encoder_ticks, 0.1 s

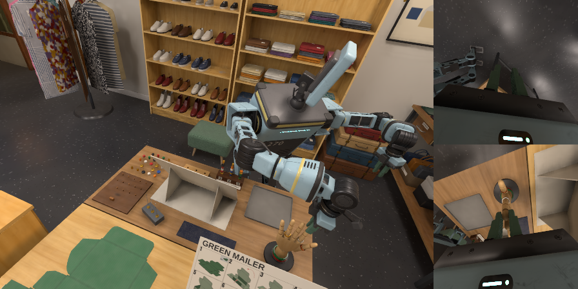R joints 128 21 -97 68 -78 100 -5, 588 -165 1045, -8 -9 -99, 78 -63 -1, 14. L joints 114 80 -75 122 98 -102 -49, 386 392 1030, 1 -1 -100, 100 -3 1, 23. Torso joints 427. Base. Camera 886 -661 1703, -75 27 -60, 26 96 10
3502,2291,941,2821,1162,3181,1990,14,3341,2958,1199,3435,3159,891,1493,23,427,0,0,2048

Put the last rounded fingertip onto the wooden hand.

3500,2286,940,2814,1163,3183,1989,0,3341,2959,1199,3434,3159,891,1492,23,427,0,0,2048
